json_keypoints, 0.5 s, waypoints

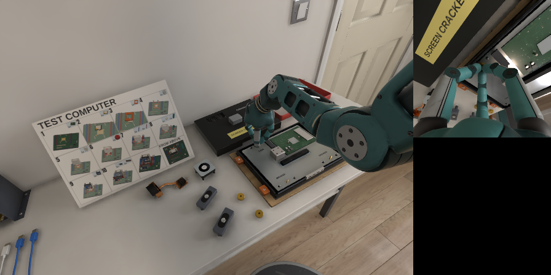R 410 266 50, 0 0 -100, -45 -89 0, 5, tips 0 -11 153, 8 5 152, -11 6 153. Base. Camera -113 183 559, 65 36 -67, 37 -92 -13
{"arm": {"points": [410.5, 267.0, 170.0, 416.1, 277.8, 49.9, 404.6, 255.1, 50.1], "thumb": [0.0, -10.8, 152.6], "index": [8.4, 4.8, 151.8], "middle": [-10.9, 6.3, 153.5]}, "base": [0.0, 0.0, 0.000]}

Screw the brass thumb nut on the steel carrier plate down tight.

{"arm": {"points": [409.4, 267.6, 175.2, 415.0, 277.3, 55.2, 402.8, 257.3, 55.3], "thumb": [0.0, -10.4, 152.4], "index": [11.3, 6.8, 154.6], "middle": [-4.6, 3.1, 150.5]}, "base": [-0.2, 0.0, 0.000]}
